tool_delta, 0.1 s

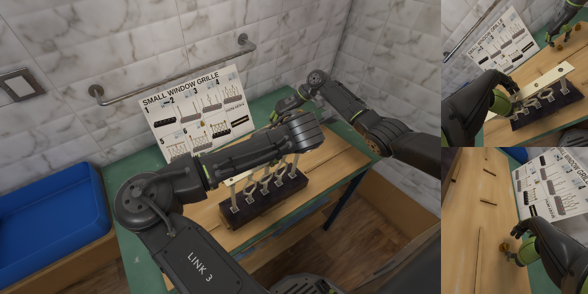R 201 660 690, -1 100 0, -100 -1 0, 40, tips 15 19 124, 24 74 126, 6 74 125, -10 40 66, -21 39 59. L 86 498 390, 1 100 0, 49 -1 -87, 19, tips 15 -29 124, 23 -63 126, 6 -63 125, -10 -43 56, -22 -41 51. Base. Camera 731, -7 74 66, 100 10 0

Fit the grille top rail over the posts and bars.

R500500500500500500501t500500500i500500500m500500500r500501500l500500500 L500501503500500500485t503472489i498515495m500512495r500500500l500500500 B500500500
